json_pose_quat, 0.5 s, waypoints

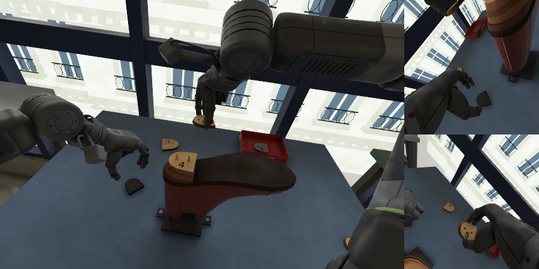R 447 -308 238, 1 0 -100, 90 -44 1, 39, tips 14 17 124, 24 70 125, 7 73 125, -10 43 56, -22 42 51. L 512 -132 88, -1 1 -100, -18 98 1, 53, tips 15 -13 124, 24 -80 125, 6 -81 125, -10 -40 66, -21 -39 59. Base. Camera 159 -57 482, 59 -52 -62, -59 -80 11
{"right": {"position": [0.447, -0.308, 0.238], "rotation": [0.003, 0.850, 0.527, 0.003], "gripper": 0.039, "thumb": [0.014, 0.017, 0.124], "index": [0.024, 0.070, 0.125], "middle": [0.007, 0.073, 0.125], "ring": [-0.010, 0.043, 0.056], "little": [-0.022, 0.042, 0.051]}, "left": {"position": [0.512, -0.132, 0.088], "rotation": [0.004, 0.092, -0.996, -0.006], "gripper": 0.053, "thumb": [0.015, -0.013, 0.124], "index": [0.024, -0.080, 0.125], "middle": [0.006, -0.081, 0.125], "ring": [-0.010, -0.040, 0.066], "little": [-0.021, -0.039, 0.059]}, "base": [0.000, 0.000, 0.000]}

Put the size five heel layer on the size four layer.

{"right": {"position": [0.380, -0.222, 0.273], "rotation": [0.001, 0.907, 0.421, 0.000], "gripper": 0.025, "thumb": [0.015, 0.029, 0.123], "index": [0.023, 0.063, 0.124], "middle": [0.006, 0.068, 0.124], "little": [-0.021, 0.042, 0.051]}, "left": {"position": [0.524, -0.136, 0.064], "rotation": [0.001, 0.066, -0.998, -0.003], "gripper": 0.052, "index": [0.024, -0.081, 0.125], "middle": [0.006, -0.080, 0.125], "ring": [-0.010, -0.041, 0.065]}}
